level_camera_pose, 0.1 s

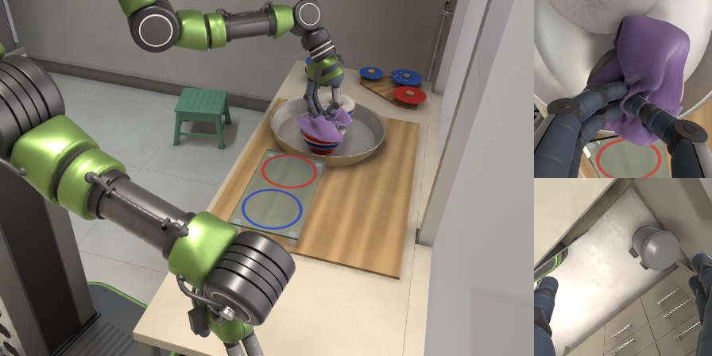R -26 644 406, 8 100 -5, 59 -9 -80, 126, tips 0 -75 146, 12 74 147, -12 74 147. L 160 666 1122, 0 100 0, 80 -1 -60, 0, tips 0 10 145, 12 -5 147, -12 -6 147. Base. Camera 779, 2 62 79, 100 -4 0
R493661351508600495559491420126t500500500i500500500m500500500 L540667530500600500580499440000t500500500i500500500m500500500 B500500500

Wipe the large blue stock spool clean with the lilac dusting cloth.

L538667525500600500580500440000t500473485i500520489m500522488
